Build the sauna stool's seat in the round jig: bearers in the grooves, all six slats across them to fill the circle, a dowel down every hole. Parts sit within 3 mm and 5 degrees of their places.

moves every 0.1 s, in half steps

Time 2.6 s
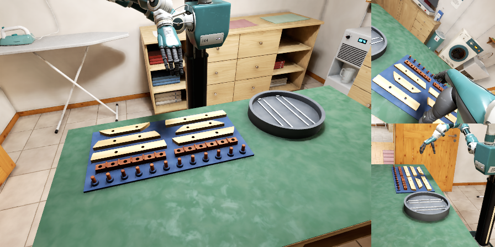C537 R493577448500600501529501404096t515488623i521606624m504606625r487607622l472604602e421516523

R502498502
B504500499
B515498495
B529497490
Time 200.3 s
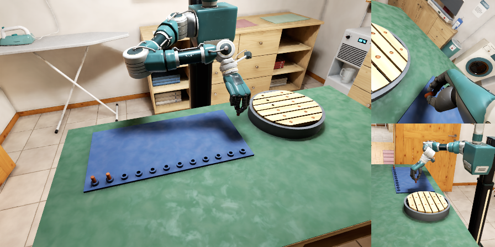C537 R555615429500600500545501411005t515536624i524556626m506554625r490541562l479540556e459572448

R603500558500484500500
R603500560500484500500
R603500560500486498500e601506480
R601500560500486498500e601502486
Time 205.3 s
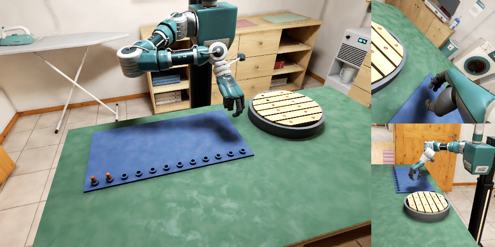C537 R547616427501600499543498410028t515525624i524568626m506568625r490540566l478539559e452572452

R399500448500516502500
R399500446500516502500
R399500446500516500500e433482552
R399498446500514500500
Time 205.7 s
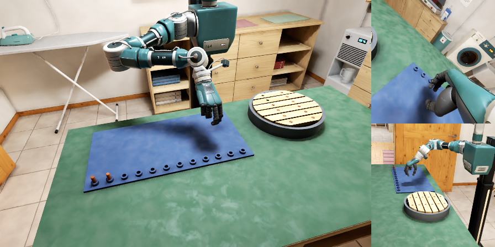C537 R526617416501600499533499406028t515525624i524568626m506568625r490540566l478539559e437570462

R399496446500514500500
R399500446500514502500
R399500446500516502500
R399498446500516500500
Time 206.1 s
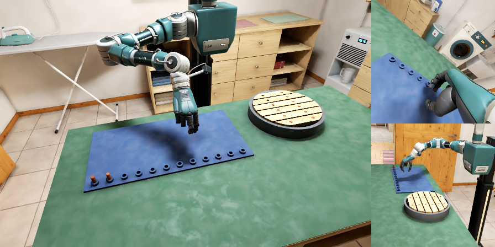C537 R505617404500600500523500403028t515525624i524568626m506568625r490540566l478539559e428567471

R399496448500516500500
R399498448500514500500
R399498448498514500500e483486523
R399498446498516500500
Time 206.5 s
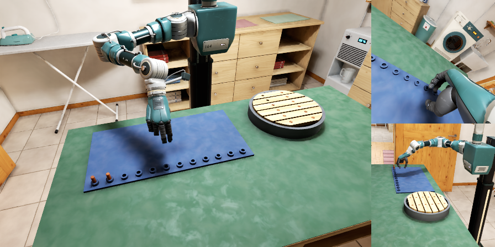C537 R482617392501600500512500401028t515525624i524568626m506568625r490540566l478539559e423565477

R399496446498516500500
R399498448500514502500
R399498448500514502500
R399498446500516500500
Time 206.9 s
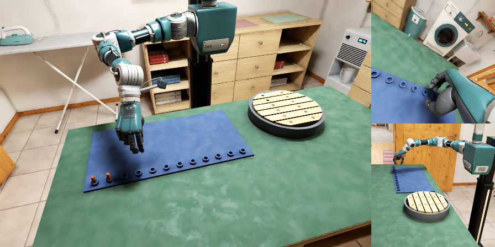C537 R461617380500600500501500400028t515525624i524568626m506568625r490540566l478539559e422565479

R399500446500516500500
R401500448500514502500
R407506451498514502500
R426528462498512500500
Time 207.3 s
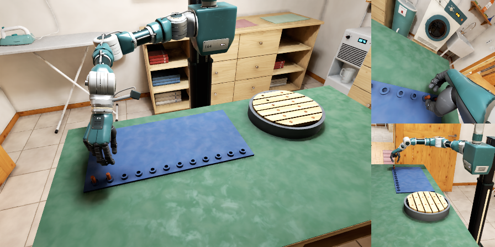C537 R441618369500600500491500400028t515525624i524568626m506568625r490540566l478539559e424566476

R447550475498508500500
R475558489e513516483
R492548496498502502500e509508490
R502528502e507508490
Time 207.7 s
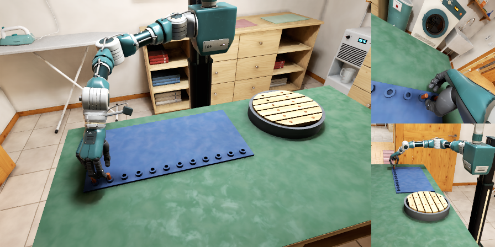C537 R436629367500600500489500401028t515525624i524568626m506568625r490540566l478539559e426568473

Re504508494
R502500504
hold
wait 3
R504496504
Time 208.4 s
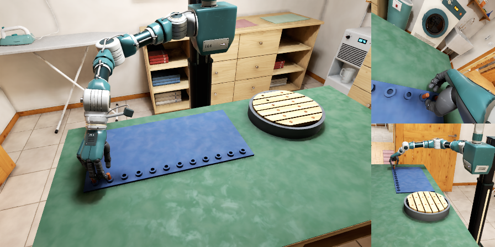C537 R436629367500600500489500401028t515525624i524568626m506568625r490540566l478539559e427569473

hold
hold
hold
R504506502502500500500t500504501i500494500m500495500
R506516500
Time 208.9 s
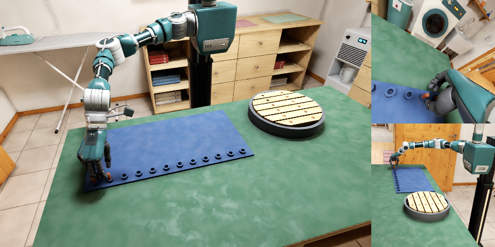C537 R436629367500600500488500401026t515526624i524567626m506567625r490540566l478539559e427569473

R506524500t500504500i500494500m500495500
R502522502t500505500i500494500m500494500
R500512504t499506500i500494500m500495500
Ri499494500m500494500
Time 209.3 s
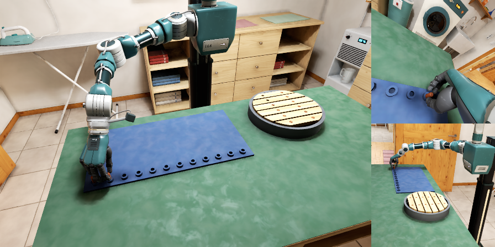C537 R436634367500600501489501401012t515532625i524559626m506560626r490540566l478539559e428570472

Rt500505500i499493500m500494500
Rt500506500i500494500m500494500
R502498502t500502499m500499499
Rt501506498i499497498m500498498r500501499l500500499
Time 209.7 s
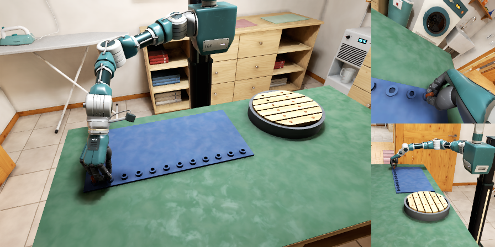C537 R436634367500600501488501401005t515535625i524554627m506555626r490540566l478539559e428571472

Ri499498498r500500497l501501498
R502484504l501500497
R504458504r500500497l501500497
R512432509
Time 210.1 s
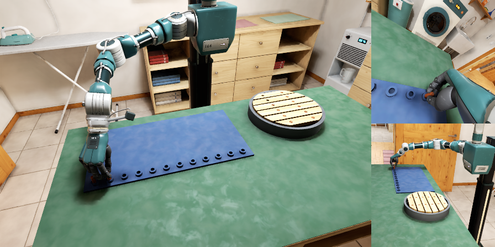C537 R436632367500600501489501401004t515536625i524554625m506556625r491540564l479539557e427570473

R525416515500496500500
R546422531500492500500r499501498l500501499
R570442544500490500500
R589468557502488500500e483484521
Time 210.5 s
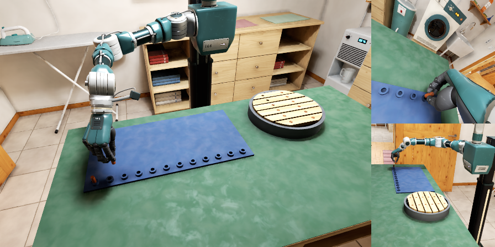C537 R445617372500600500493500400004t515536625i524554625m506556625r490541561l479540555e424566476

R599488562502486500500
R601496562500486500500
R603500562500484500500
R603500562500484500500
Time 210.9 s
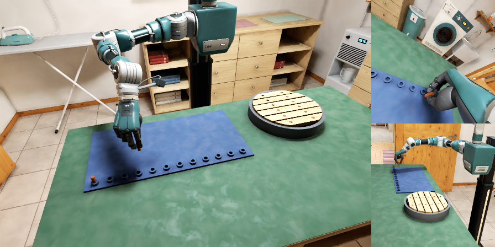C537 R462615382499600500501500400004t515536625i524554625m506556625r490541561l479540555e421564480

R603500564502484500500
R601500564502486500500
R601500564502486500500
R601500564500486498500e511502485
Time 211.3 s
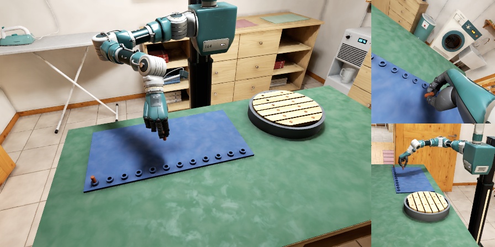C537 R485615396499600501512501401004t515536625i524554625m506556625r490541561l479540555e422565479

R603500564500484498500e517502477
R601498562500484500500e524502469
R603500562500484500500e528504464
R603498562500486500500e532508460
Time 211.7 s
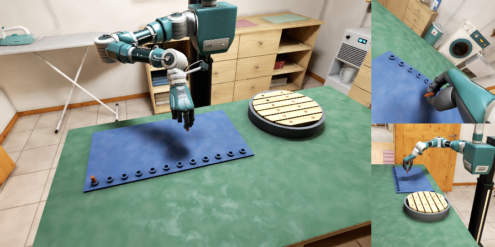C537 R505615408499600500523500403004t515536625i524554625m506556625r490541561l479540555e426566473

R601500564500486500500e541514456
R601498564502486500500e545510452
R601500564502484500500
R603500564500484500500
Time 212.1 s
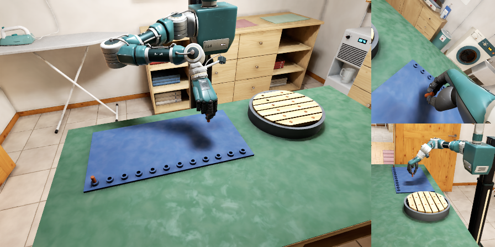C537 R525615421499600501533501406004t515536625i524554625m506556625r490541561l479540555e436568463

R601500564500486500500
R601500562500486500500
R601500562500486500500e583510449
R601500564500484500500e591510453
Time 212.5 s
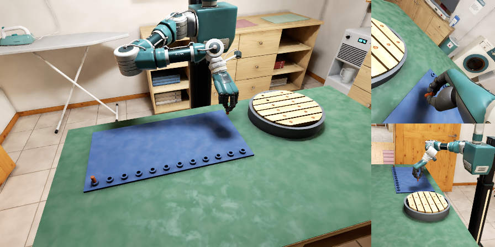C537 R545615433499600500542501409004t515536625i524554625m506556625r490541561l479540555e452571452

R601498564500484500500e597508457
R601500564500486500500e600508462
R601500562500486500500
R603500564500486498500
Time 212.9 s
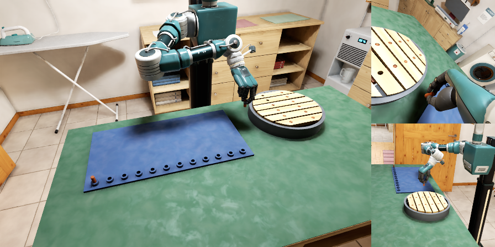C537 R566615445499600500551500414004t515536625i524554625m506556625r490541561l479540555e473572444

R601500564500484498500
R601500564500486500500e611504490
R599500562500486500500e610500498
R587504555500488500500e594502503
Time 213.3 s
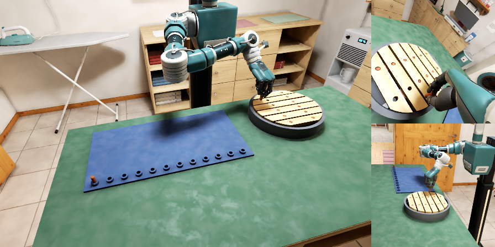C537 R586615458500600500560501420004t515536625i524554625m506556625r490541561l479540555e496574441

R564512540500490498500
R535514524
R513510511
hold
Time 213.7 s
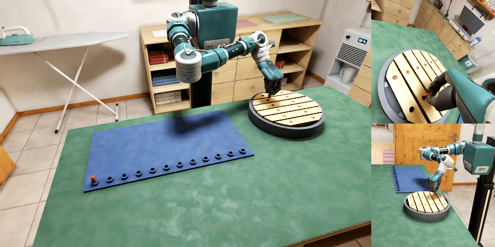C537 R595618463500600500563500423004t515536625i524554625m506556625r490541561l479540555e505575443

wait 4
R500500502
hold
hold
hold
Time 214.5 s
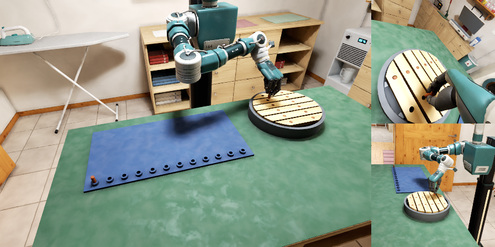C537 R594618463500600500563500423004t515536625i524554625m506556625r490541561l479540555e505576443

R500506506
R498514508
R498516506
R498512504
